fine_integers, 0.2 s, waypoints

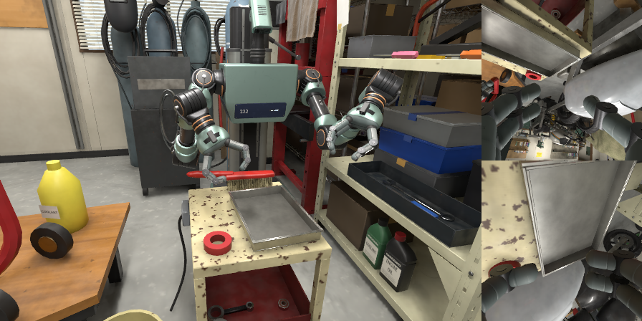R 594 -203 112, 46 45 -77, -13 89 44, 44, tips 0 -31 129, 12 30 131, -12 30 131. L 652 75 185, 37 -65 -67, 82 57 -10, 45, tips 0 32 145, 12 -30 147, -12 -30 147. Camera 1232 -324 412, -91 20 -37, 21 98 1
59382,-20292,11224,-249,25683,6438,4415,0,-3123,12942,1152,3036,13072,-1152,2968,13062,65236,7550,18548,10552,21339,-5985,4473,0,3165,14539,1152,-3007,14678,-1151,-3028,14678

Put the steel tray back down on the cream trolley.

58441,-20297,13143,-55,25376,6893,4437,0,-3096,12931,1152,3041,13092,-1152,3003,13017,65244,7551,18527,10553,21342,-5976,4512,0,3192,14542,1151,-3041,14684,-1152,-3039,14672
